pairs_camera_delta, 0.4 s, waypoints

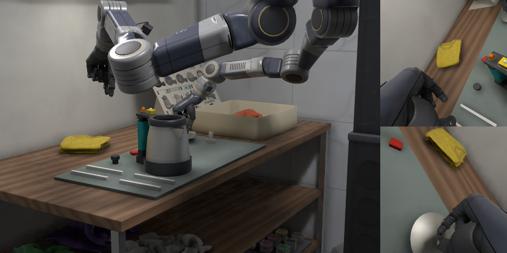R -23 14 1999, 1 98 20, -100 0 1, 0, tips 15 38 123, 17 55 124, 6 45 63, -10 42 56, -22 41 51. L -225 -100 1548, 1 98 19, 41 17 -90, 13, tips 15 -27 125, 15 -67 126, 6 -43 74, -10 -41 65, -22 -39 60. Base. Camera 456, -1 -98 -20

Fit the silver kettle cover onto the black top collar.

R: position x=-15 y=-54 z=-141 rotation rx=-0.1 ry=-0.3 rz=+0.0 thumb thumb_x=+1 thumb_y=+7 thumb_z=-2 index index_x=+1 index_y=-6 index_z=-2 middle middle_x=+0 middle_y=-1 middle_z=+1 ring ring_x=+0 ring_y=+0 ring_z=+0 little little_x=+1 little_y=+0 little_z=+0 | L: position x=+0 y=+0 z=-1 grip=+1 thumb thumb_x=+1 thumb_y=+0 thumb_z=-1 index index_x=+0 index_y=+0 index_z=+0 middle middle_x=+0 middle_y=+0 middle_z=+0 ring ring_x=+0 ring_y=+0 ring_z=+0 little little_x=+0 little_y=+0 little_z=+0 | base forward=+0 left=+0 turn_left=+0.0
